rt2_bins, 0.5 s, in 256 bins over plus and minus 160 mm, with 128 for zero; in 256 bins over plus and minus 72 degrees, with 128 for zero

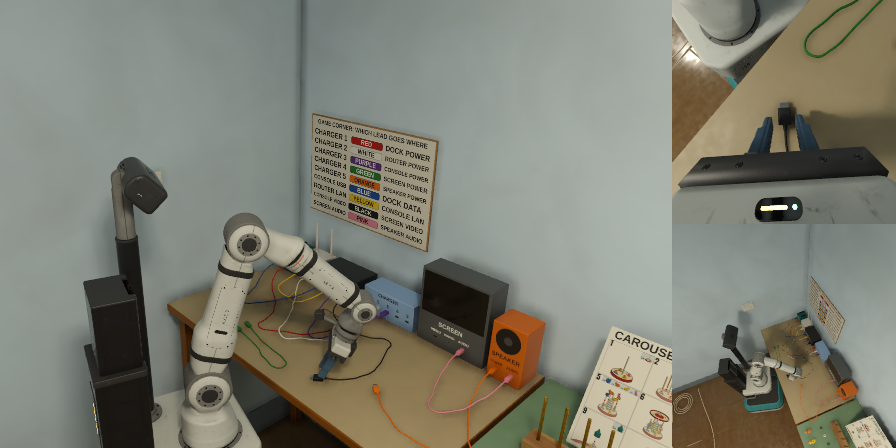R 372 -37 37, -37 22 -90, 50 86 1, 32. Base. Camera -265 -1194 970, 46 81 -36, 87 -49 3

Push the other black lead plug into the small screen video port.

0 124 131 112 128 128 127 181 128 128 128
